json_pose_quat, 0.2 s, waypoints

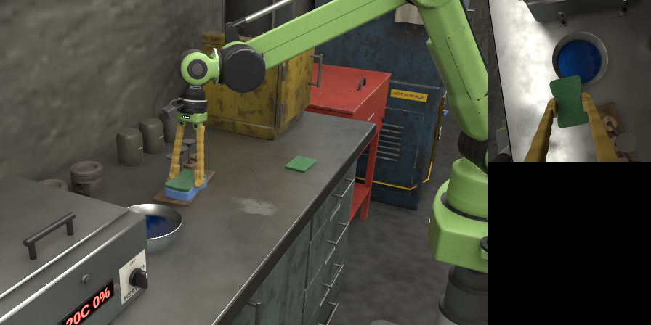R 674 524 115, -1 18 -98, 100 4 0, 48. Camera 88 1465 641, 39 -83 -40, -90 -44 3
{"arm": {"position": [0.674, 0.524, 0.115], "rotation": [0.064, -0.691, -0.717, -0.061], "gripper": 0.048}}

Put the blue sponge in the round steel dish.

{"arm": {"position": [0.686, 0.553, 0.114], "gripper": 0.047}}
